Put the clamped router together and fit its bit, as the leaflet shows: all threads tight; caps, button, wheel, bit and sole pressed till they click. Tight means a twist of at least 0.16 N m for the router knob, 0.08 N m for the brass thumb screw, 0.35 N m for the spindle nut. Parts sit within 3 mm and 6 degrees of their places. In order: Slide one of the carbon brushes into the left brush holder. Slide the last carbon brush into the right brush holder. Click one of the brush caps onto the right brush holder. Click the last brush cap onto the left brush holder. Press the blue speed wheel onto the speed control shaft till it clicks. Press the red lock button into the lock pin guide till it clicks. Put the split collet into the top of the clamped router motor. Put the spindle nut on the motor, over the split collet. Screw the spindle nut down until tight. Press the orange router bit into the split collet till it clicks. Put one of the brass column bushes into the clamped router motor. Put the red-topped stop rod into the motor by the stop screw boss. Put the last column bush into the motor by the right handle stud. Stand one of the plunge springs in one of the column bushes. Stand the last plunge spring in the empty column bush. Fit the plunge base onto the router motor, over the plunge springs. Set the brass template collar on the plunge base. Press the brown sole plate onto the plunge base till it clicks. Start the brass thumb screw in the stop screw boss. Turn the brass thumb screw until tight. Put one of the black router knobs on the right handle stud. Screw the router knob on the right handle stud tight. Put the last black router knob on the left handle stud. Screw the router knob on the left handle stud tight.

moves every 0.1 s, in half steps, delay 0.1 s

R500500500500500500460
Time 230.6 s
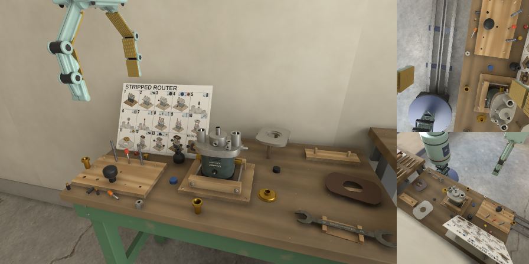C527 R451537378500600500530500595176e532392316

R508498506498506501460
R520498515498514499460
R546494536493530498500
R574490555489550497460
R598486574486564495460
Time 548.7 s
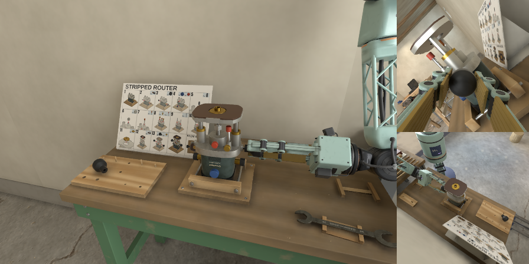C527 R540598404405500530516586549045e620486417

R496500501420500525500
R496500501420500525500
R498500501420500525500
R498500501420500525500
R498500501420500525500
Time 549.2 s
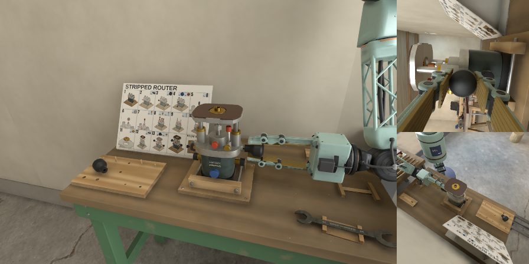C527 R540598404405500530493597478045e620487417

R496500501420500525500
R496500501420500525500
R498500501420500525500
R498500501422500524500
R498500501422500524500
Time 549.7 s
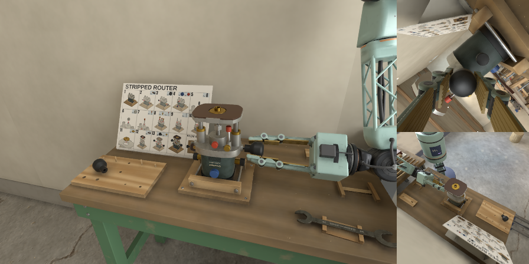C527 R540598404405500530475554420045e620487417

R496500501420500525500
R496500501420500525500
R496500501420500525500
R498500501422500524500
R498500501422500524500
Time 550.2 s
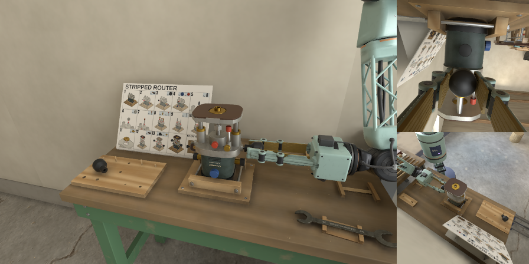C527 R540598404405500530470480407045e619487417

R498500501420500525500
R496500501420500525500
R496500501422500524500
R496500501422500524500
R498500501420500527500
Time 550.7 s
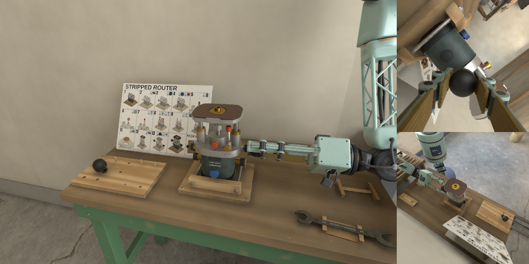C527 R540598404405500530483417446045e619487417

R498500501420500527500
R496500501422500524500
R496500501422500524500
R496500501420500525500
R497500503420500525500
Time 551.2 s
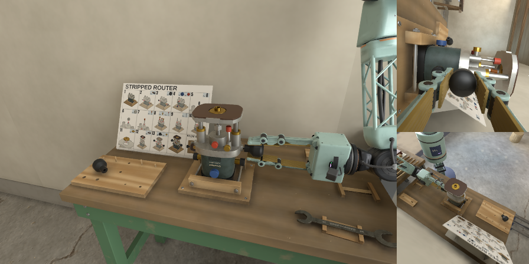C527 R540598404405500530507403524045e619486417

R497500503422500524500
R496500501422500524500
R496500501422500524500
R496500501420500525500
R496500501420500525500
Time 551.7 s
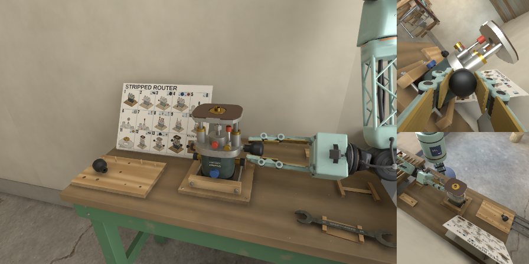C527 R540598404405500530524441577045e619486417

R496500501420500525500
R496500501422500524500
R496500501422500524500
R496500501429500522500
R496500501458500513500
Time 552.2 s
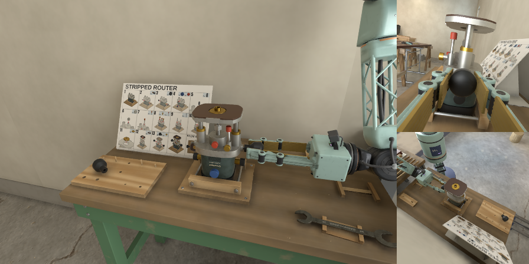C527 R540598404404500530529512595045e619486417

hold
hold
R500500500502500499510
R502500499
hold
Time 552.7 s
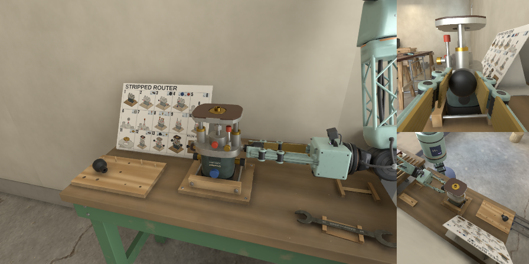C527 R540598404404500530529518594056e620486417

R500500500505500497500
R500500500532500490500
R500500500561500482500
R501500502576500476500
R500500500578500476500
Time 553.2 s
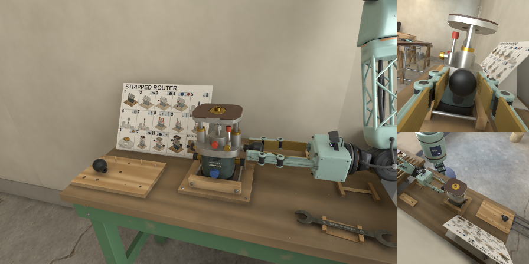C527 R540598404405500530529479593056e620486417

R500500500578500476500
R500500500578500476500
R500500500578500476500
R500500500578500476500
R500500500578500476500
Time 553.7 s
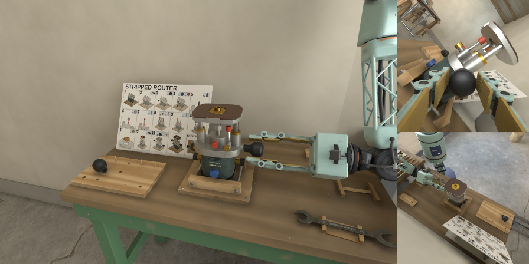C527 R540598404405500530517417554056e620486417

R500500500578500476500
R500500500578500476500
R500500500578500476500
R500500500578500476500
R500500500578500476500
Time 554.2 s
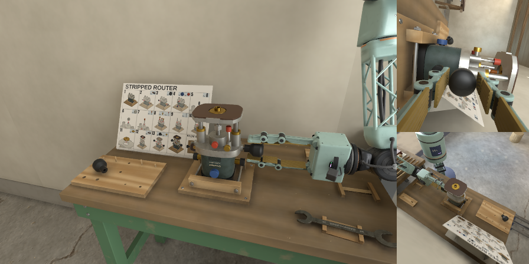C527 R540598404405500530495401485056e620486417

R500500500576500476500
R500500500576500476500
R500500500578500476500
R500500500578500476500
R500500500578500476500
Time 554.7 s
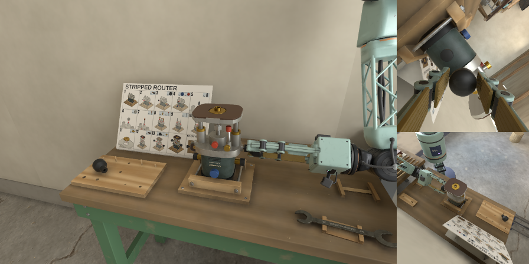C527 R540598404405500530474446420056e619487417

R500500500578500476500
R500500500578500476500
R500500500578498476500
R500500500578498476500
R500500500578500476500
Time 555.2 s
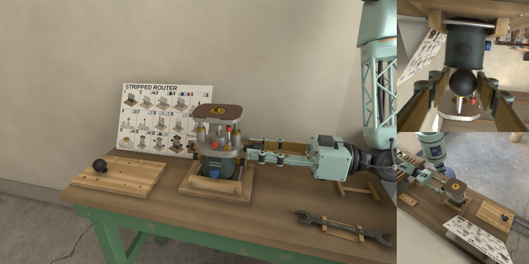C527 R540598404405500530470511405056e620487417

R500500500576500476500
R500500500576500476500
R500500500578500476500
R499500498578500476500
R500500500578500476500
